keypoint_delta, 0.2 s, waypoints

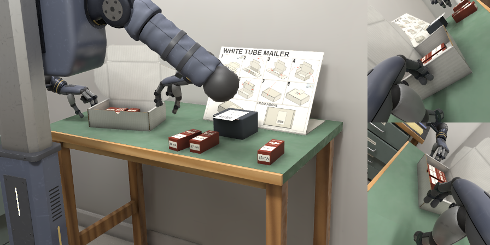R -75 437 1685, -22 96 15, -77 -26 58, 52, tips 15 13 125, 24 80 126, 6 80 125, -10 40 66, -22 39 59. L -403 513 1950, 45 89 -12, -85 46 24, 52, tips 15 -13 125, 24 -80 125, 6 -80 125, -9 -40 66, -21 -39 60. Base. Camera 1355, -1 28 96, 100 4 0

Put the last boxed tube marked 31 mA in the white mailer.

R524503461509500494513506502t500500500i500500500r500500500l500500500 L500500500500500500500500500t500500500i500500500m500500500r500500500l500500500 B500500500
